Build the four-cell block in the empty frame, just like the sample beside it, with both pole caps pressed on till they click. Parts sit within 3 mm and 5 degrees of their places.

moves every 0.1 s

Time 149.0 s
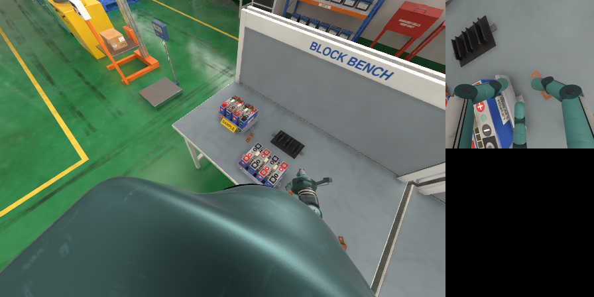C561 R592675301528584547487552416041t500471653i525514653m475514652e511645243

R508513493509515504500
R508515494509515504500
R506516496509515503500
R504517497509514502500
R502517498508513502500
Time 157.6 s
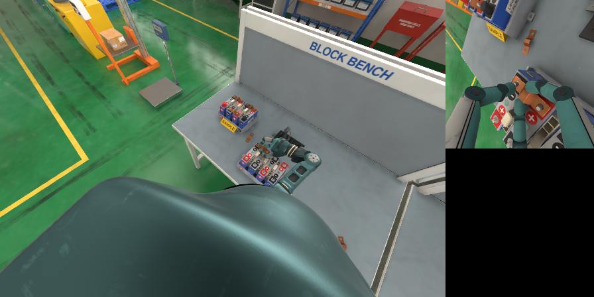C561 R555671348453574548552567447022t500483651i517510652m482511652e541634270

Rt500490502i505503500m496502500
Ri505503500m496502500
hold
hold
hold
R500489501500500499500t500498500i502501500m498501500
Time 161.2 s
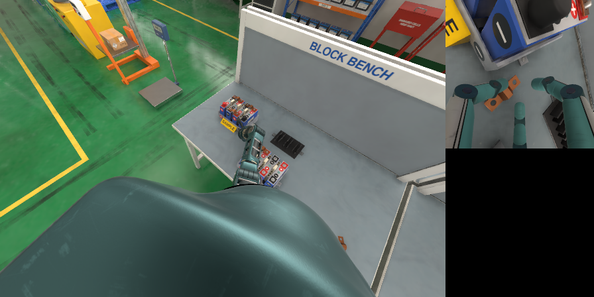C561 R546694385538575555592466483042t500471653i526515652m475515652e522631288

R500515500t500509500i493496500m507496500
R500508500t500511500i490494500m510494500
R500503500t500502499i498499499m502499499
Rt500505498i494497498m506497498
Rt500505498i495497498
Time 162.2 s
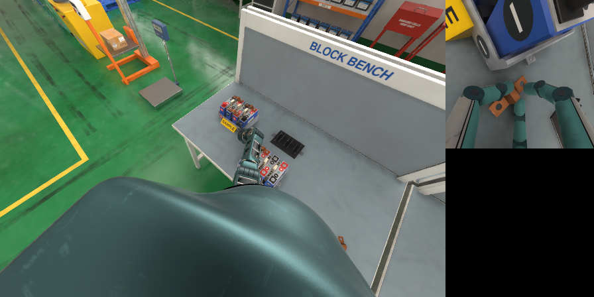C561 R546698385538574555592466483021t500481652i513508650m482510652e522630290

R500490500501502500500
R500480500501505500500
R500471499500510500500
R500465498500515500500
R501464496500518500500
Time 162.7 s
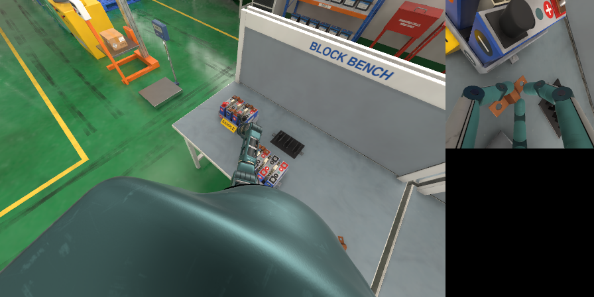C561 R547685384546574548588467467021t500481652i513508650m482510652e519632287

R502466495500519500500
R504468493500519500500
R506471490500519500500
R507474487500519500500
R508477484500519500500
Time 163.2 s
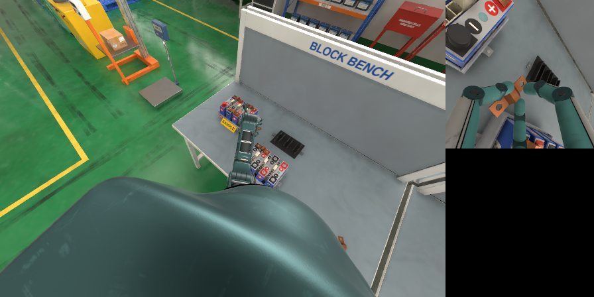C561 R550669378560574529571467438021t500481652i513508650m482510652e516633286

R510481481500519500500
R511486479500519500500
R512490478499519500500
R513494477499519500500
R513497476500519499500
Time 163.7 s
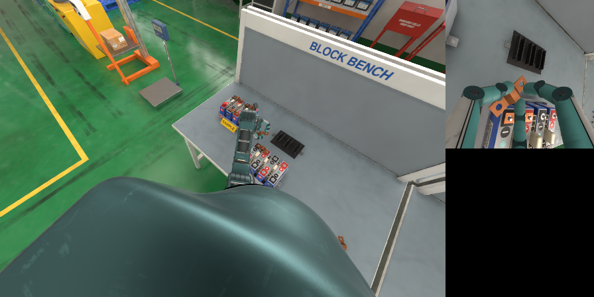C561 R556663366566575506545467417021t500481652i513508650m482510652e515633286

R513499476500518499500
R513499476500518500500
R514500475500519500500
R515501475499519500500
R515500475499519500500
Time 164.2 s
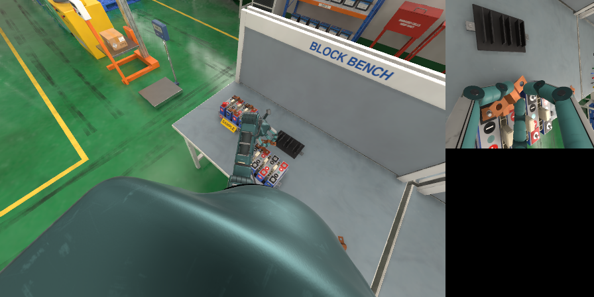C561 R564663351564575483514466407021t500481652i513508650m482510652e516634283

R515500474500518500500
R515500473500518499500
R516500472500519499500
R516499471500519500500
R517500470499518500500
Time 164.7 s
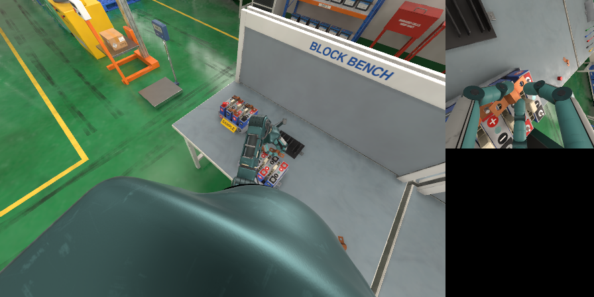C561 R572663336555575462481467408021t500481652i513508650m482510652e519635281

R516503472499516500500
R512508479500511500500
R507511488500507500500
R502508495
hold
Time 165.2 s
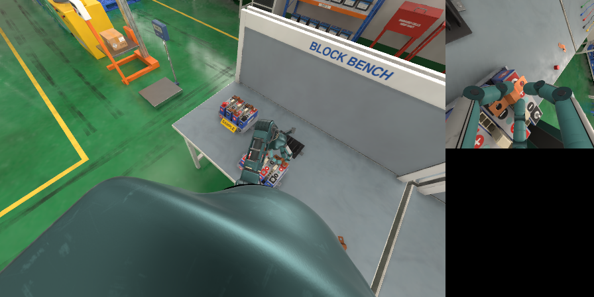C561 R576666327548575454467466412021t500481652i513508650m482510652e521636279

Rm505498498
Rm505498498
R501501500m505498498
R501504501498499499500m505499498
R500507502497498499500m505499498
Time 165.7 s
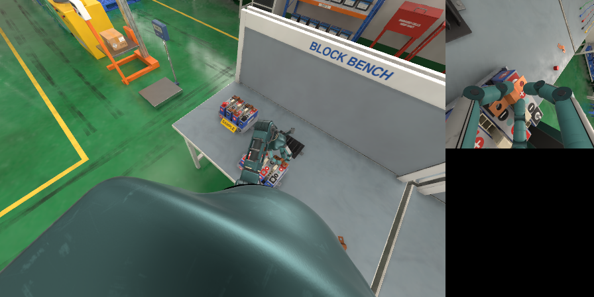C561 R577668328549573453468465412021t500481652i513508650m482510652e521636279

R499507502m505499498
R500507501499500500500m505499498
R500507500m505499498
R500506500m505499498
R500504499m505499498
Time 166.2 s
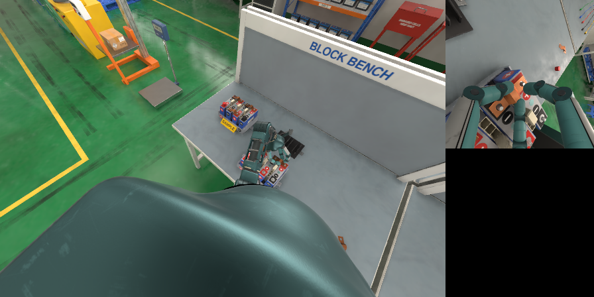C561 R577671328550572452468464412020t500481652i513508650m482510652e521636279

Rm505499498
R500501500m505499499
Rm505499499
Rt500502499m504499499
Rt500501500m501500499
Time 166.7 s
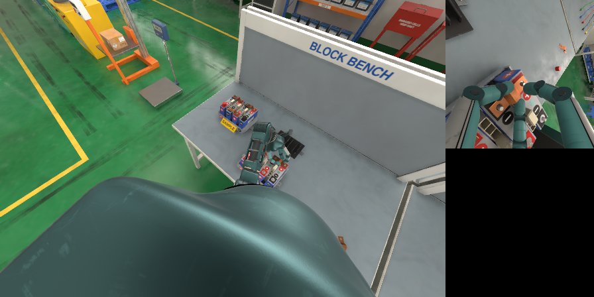C561 R577671328550572452468464412020t500481652i513508650m482510652e521636279

R500500500t500499500m499500500
Rt500499500i501501500m499501500
Rt500498500i502501500m498501500
Rt500497500i503502500m498501500
Rt500497500i503502500m497502500
Rt500497500i504503501m498501500
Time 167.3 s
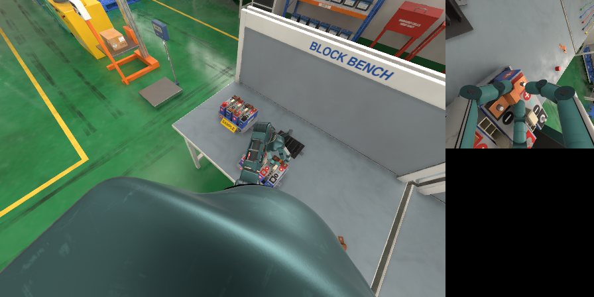C561 R577671328550572452468464412028t500476652i516509650m479512652e521636279

Rt500498500i505503501
Ri504503502
Rt500499500
Ri502501501
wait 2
R502489498t500496500i504502500m497502500
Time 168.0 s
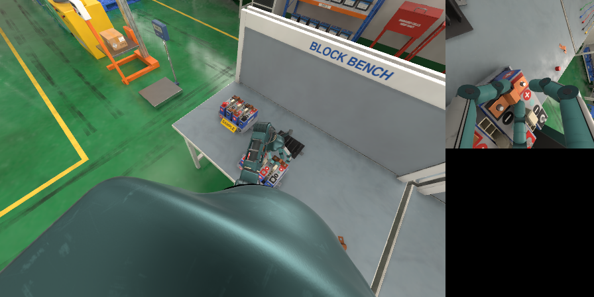C561 R577671328550572452468464412034t500474652i522513652m478513652e521636279

R506479493500502501500
R517479480501507501500m497502501
R529487466502511502500
R534496457503513502500
R534502454503514502500
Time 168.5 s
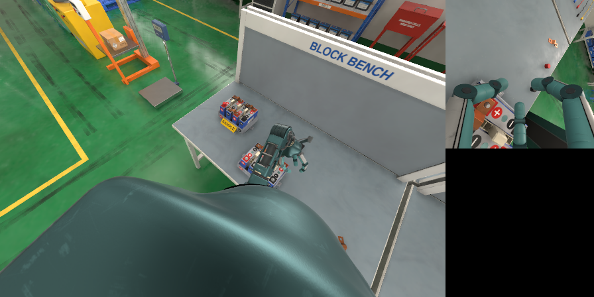C561 R589664312539576448455466417042t500471652i525515652m474515653e526636276

R532507453502514501500
R530509453502514501500
R530510454503513501500
R531510454503513501500
R531511453503513501500
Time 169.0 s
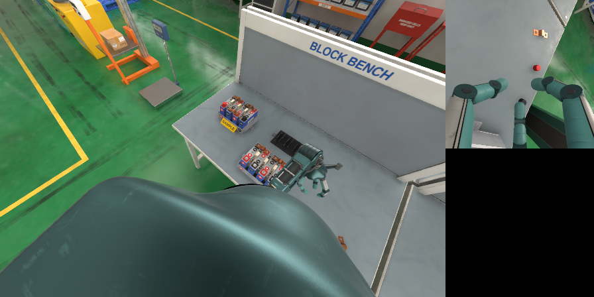C561 R605669287522580444436468430042t500471652i525515652m474515653e533638266

R531511453503514500500
R530512453503513500500
R530512454503513500500
R530512454503513500500
R531513454503513500500
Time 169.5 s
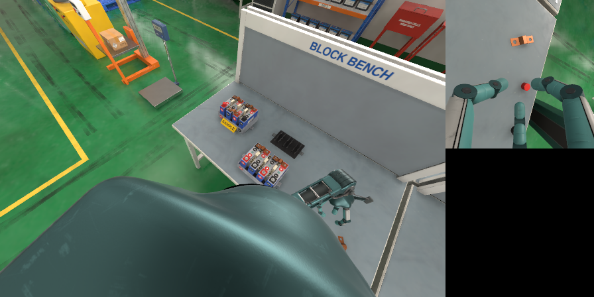C561 R621676261507583445421471446042t500471652i525515652m474515653e542636259

R531514453503513499500
R530514453503513499500
R529513455503513499500
R528513457503512499500
R522515466502509499500
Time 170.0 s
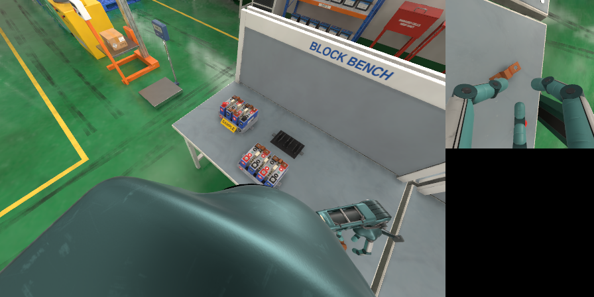C561 R636684237494586449410474466042t500471652i525515652m474515653e557629251

R516515476501507499500
R508509489
hold
hold
hold
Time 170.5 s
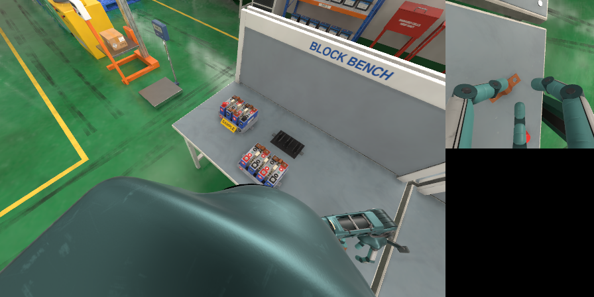C561 R639687232493586450408475470042t500471652i525515652m474515653e562625249

hold
hold
R501500500
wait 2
R500500501
hold
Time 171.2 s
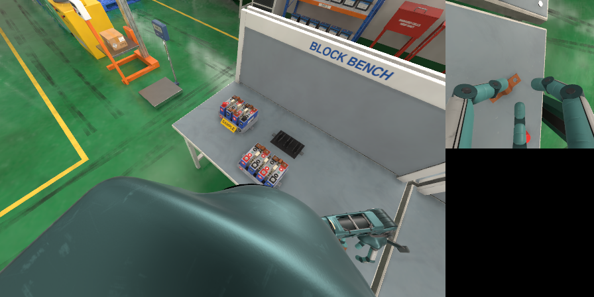C561 R640687233493586450408475469042t500471652i525515652m474515653e562625249

hold
R498510499501501500500
R497520499501503500500
R498524500
R500522501t500503500i498499500m503498500
